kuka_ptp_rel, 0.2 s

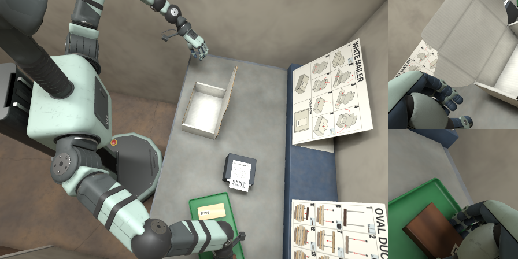R joints 113 49 22 71 56 7 17, 481 -585 828, 1 0 -100, 11 -99 1, 50, tips 12 6 105, 18 68 106, 3 68 105, -10 67 102. L joints 152 45 -7 111 -21 -15 -72, 513 263 986, 23 -21 -95, -68 67 -31, 19, tips 13 -24 105, 18 -55 105, 4 -55 105, -10 -56 102. Torso joints 706. Base. Camera 347 -388 1744, 11 37 -92, 99 -16 5

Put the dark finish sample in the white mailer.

R: GRIP(33.2)
R: SET_thumb({thumb_x 0.5, thumb_y 3.9, thumb_z -0.5})
R: SET_index({index_x 0.0, index_y -2.7, index_z -0.4})
R: SET_middle({middle_x 0.0, middle_y 1.3, middle_z -0.4})
R: SET_ring({ring_x 0.0, ring_y 1.8, ring_z 0.0})
L: GRIP(19.4)
